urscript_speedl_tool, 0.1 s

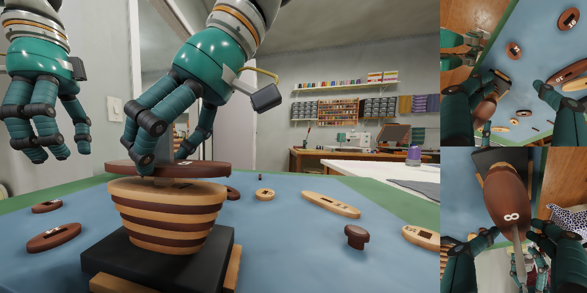R -70 28 187, -53 84 12, -37 -10 -92, 47, tips 0 -32 145, 12 36 146, -12 28 146. L -234 21 227, 16 99 2, -33 3 94, 65, tips 0 42 146, 12 -40 146, -12 -40 147. Base. Head 0 5. Camera 1035, 0 9 100, 100 0 0

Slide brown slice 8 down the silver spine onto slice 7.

speedl(in_tool([0.027, -0.004, 0.040, 0.00, 0.00, 0.00]), a=5) # right
rq_move(190) # right
set_thumb([0.000, -0.022, 0.010]) # right
set_index([0.000, 0.042, 0.006]) # right
set_middle([0.000, 0.000, 0.000]) # right
speedl(in_tool([0.000, 0.000, 0.000, 0.00, 0.00, 0.00]), a=5) # left
rq_move(123) # left
set_thumb([0.000, 0.000, 0.000]) # left
set_index([0.000, 0.000, 0.000]) # left
set_middle([0.000, 0.000, 0.000]) # left
set_base([0.000, 0.000, 0.00])
set_head([0.00, 0.00])
